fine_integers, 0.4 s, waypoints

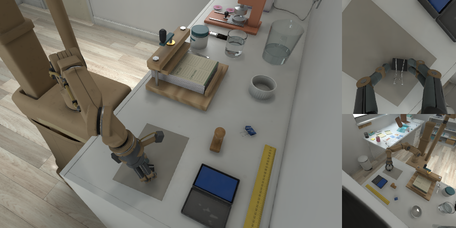R 467 -160 879, 31 17 -94, 70 -70 10, 36, tips 0 -26 122, 10 24 123, -10 26 124. Camera 640 -379 1440, -28 57 -77, 90 45 1
46724,-15981,87933,-28124,-11980,-5498,3571,0,-2556,12217,967,2359,12250,-967,2551,12351

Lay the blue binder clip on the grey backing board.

48034,-14063,93373,-28392,-11437,-6319,4271,0,-2881,12217,967,2787,12333,-967,2783,12351
